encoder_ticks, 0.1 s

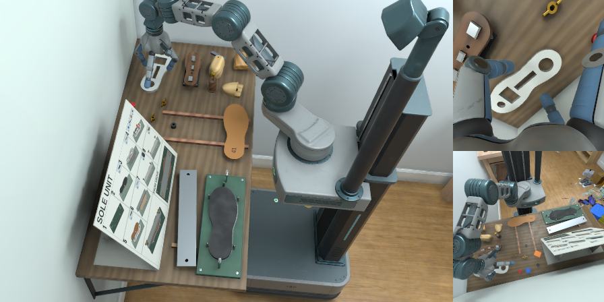R joints 43 -20 42 68 -1 71 -15, 627 -297 82, -1 1 -100, 99 -13 -1, 70, tips 0 -44 157, 124 0 138, 0 45 157, -124 0 138. Torso joints 572. Base. Camera 364 986 1357, -1 -58 -81, -100 -7 7
2538,1815,2524,2817,2041,2857,1882,70,0,-44,157,124,0,138,0,45,157,-124,0,138,572,0,0,2048

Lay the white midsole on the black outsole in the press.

2521,1853,2584,2720,2049,2889,1859,70,0,-44,157,124,0,139,0,45,157,-125,0,138,572,0,0,2048
